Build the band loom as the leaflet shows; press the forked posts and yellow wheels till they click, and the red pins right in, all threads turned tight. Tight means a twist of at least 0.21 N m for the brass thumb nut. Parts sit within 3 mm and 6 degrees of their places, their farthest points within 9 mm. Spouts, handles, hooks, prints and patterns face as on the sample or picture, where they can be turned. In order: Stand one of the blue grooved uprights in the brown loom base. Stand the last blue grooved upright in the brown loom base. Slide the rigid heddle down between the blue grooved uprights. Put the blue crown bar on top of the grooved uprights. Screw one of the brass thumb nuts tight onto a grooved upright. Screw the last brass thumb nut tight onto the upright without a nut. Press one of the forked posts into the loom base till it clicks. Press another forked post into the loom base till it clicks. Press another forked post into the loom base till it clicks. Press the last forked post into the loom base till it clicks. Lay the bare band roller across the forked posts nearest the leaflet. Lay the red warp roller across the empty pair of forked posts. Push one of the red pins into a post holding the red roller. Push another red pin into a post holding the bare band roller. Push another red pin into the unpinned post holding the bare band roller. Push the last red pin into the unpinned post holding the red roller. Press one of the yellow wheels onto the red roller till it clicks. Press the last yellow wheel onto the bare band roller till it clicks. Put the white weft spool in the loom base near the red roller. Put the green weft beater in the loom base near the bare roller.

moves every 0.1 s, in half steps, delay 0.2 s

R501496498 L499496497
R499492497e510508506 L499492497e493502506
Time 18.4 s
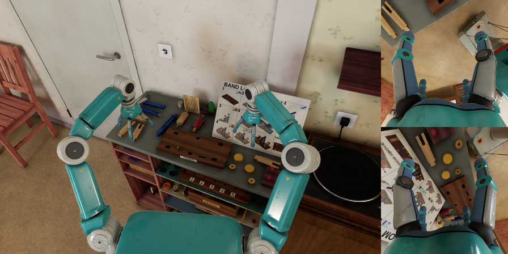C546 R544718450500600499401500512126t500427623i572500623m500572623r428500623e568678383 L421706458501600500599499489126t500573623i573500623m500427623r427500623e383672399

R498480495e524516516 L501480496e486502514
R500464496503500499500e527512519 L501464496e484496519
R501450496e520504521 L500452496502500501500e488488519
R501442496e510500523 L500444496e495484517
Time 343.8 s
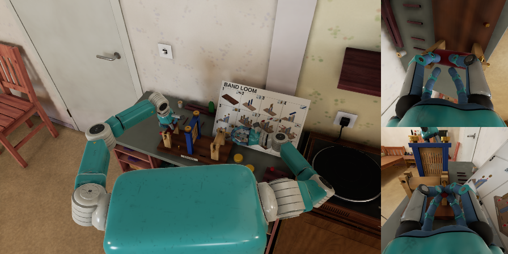C546 R527749475407506536530571563008t500491621i510500621m500512622r488500621e594733387 L450745495510595530542523412027t500520623i520500623m500480623r480500623e395690428

R466500515t499529474i463501464m499458450r541501452
R466500515t499529474i463502464m499458450r541501451
R466500515t499529475i463502464m499458451r541501452
R469500513t499529475i463502464m498458451r541501452
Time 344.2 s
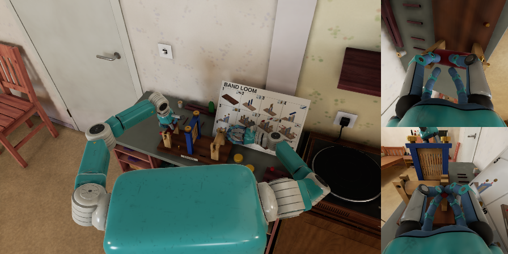C546 R522749477407506536530571563008t500491621i510500620m500512622r488500621e591734389 L450745496510595530542523412027t500520623i520500623m500480623r480500623e395690428

R472500510t500530472i462500457m500458454r541500455
R472500510 Lr500500501
R475500509
R483500504
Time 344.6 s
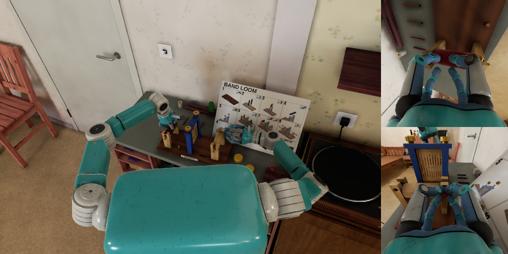C546 R520749478407506537530571563008t500491621i509500620m500512622r488500621e589734391 L450745496510595530542524412027t500520623i520500623m500480623r480500623e395690428

R493500501
R494500500 Lt500501501
hold
hold
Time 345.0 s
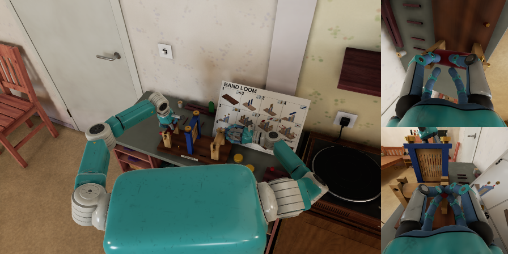C546 R520749478407506536530571563008t500491621i509500620m500513622r488500621e590734391 L450745496510595530542523412027t500520623i520500623m500480623r479500623e395690428

R496500500t500517488i476500482m500473481r526500481
R498500499t500499500i499500500m500499500r501500500
Rt500499500i501500500m500501500r499500500 Lt500501502
R498500499t500498500i502500500m500502500r498500500 Lr501500502
Rt500497499i502500499m500502499r498500499
Rt500493500i506500500m500504499r495500500
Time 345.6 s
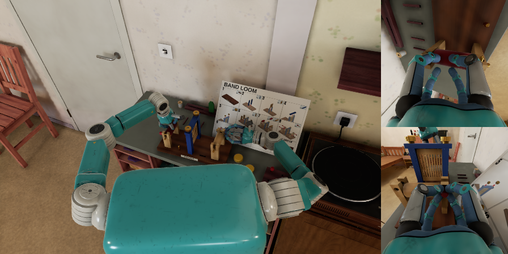C546 R521749478407506536530571563013t500489621i512500621m500515623r486500622e590734390 L450745496510595530542523412027t500520623i520500623m500480623r479500623e395690428

Rt500492502i508500502m500505500r494500501
Ri508500502m500506500
Rt500496502i505500502m500503501 L501528498t500503501i503500500m500497500r498500502
R512500498r498500501 L501518498t500508500i506500500m500494500r493500502
